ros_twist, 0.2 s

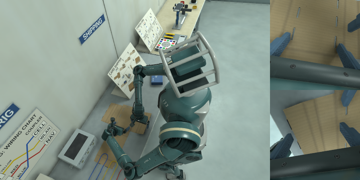R 304 -24 34, 6 -2 -100, 97 -23 6, 110. L 447 -6 17, -18 -69 -70, -97 25 0, 110. Base. Camera 107 542 1168, 20 -60 -77, -98 -16 -12

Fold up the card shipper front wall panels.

right_twist: {linear: {x: 0.030, y: -0.008, z: -0.035}, angular: {x: 0.00, y: 0.00, z: 0.00}}
right_gripper: {position: 0.110}
left_twist: {linear: {x: 0.000, y: 0.000, z: 0.000}, angular: {x: 0.00, y: 0.00, z: 0.00}}
left_gripper: {position: 0.110}
cmd_vel: {linear: {x: 0.000, y: 0.000}, angular: {z: 0.00}}
